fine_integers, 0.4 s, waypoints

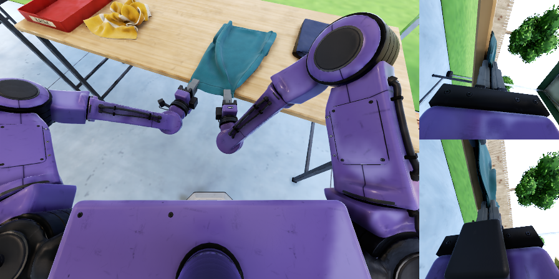R 539 -68 10, 100 0 -5, 5 -2 100, 7. L 594 57 10, 92 -38 -5, 5 -1 100, 7. Base. Head 0 64. Camera 112 0 483, 44 0 -90, 0 -100 0
53918,-6792,951,12587,12343,11972,693,59378,5694,1000,14062,9487,8974,684,0,0,0,-5,11198

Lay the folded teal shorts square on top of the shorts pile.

59136,-8914,15464,16353,13973,11425,578,64534,3598,15818,17422,11522,7822,499,-1,0,0,-2,11182
